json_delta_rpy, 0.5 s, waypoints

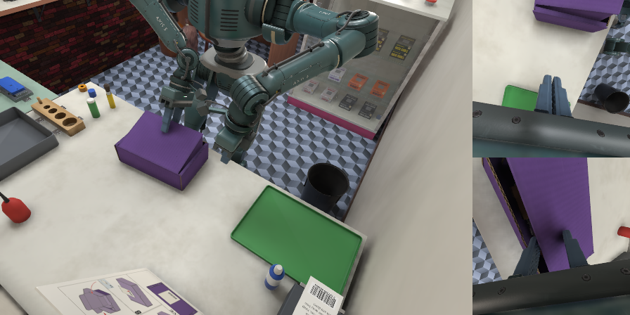R 448 39 902, 54 -2 -84, 84 -2 54, 36. L 516 269 962, 1 -18 -98, -100 3 -1, 2. Base. Camera 949 467 1495, -62 -25 -74, -45 89 8

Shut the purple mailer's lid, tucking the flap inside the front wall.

{"right": {"position": {"x": -15.0, "y": 1.0, "z": -5.1}, "rotation": {"roll": 0.7, "pitch": 19.3, "yaw": 0.0}, "grip": 0.68}, "left": {"position": {"x": 0.3, "y": 0.2, "z": -0.3}, "rotation": {"roll": 0.1, "pitch": 0.1, "yaw": 0.1}, "grip": 0.06}}
